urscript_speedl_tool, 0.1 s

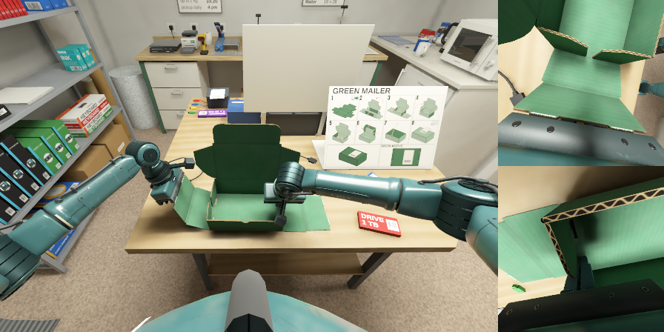R 98 543 413, 0 93 37, -100 0 1, 2. L -194 524 396, 31 95 0, -2 0 -100, 11. Base. Head 0 43. Camera 560, 0 68 73, 100 0 0

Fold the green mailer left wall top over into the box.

speedl(in_tool([0.000, 0.000, 0.000, 0.00, 0.00, 0.00]), a=5) # right
rq_move(255) # right
speedl(in_tool([0.097, 0.038, -0.042, 0.02, -0.05, 0.04]), a=5) # left
rq_move(162) # left
set_base([0.000, 0.000, 0.00])
set_head([0.00, 0.00])
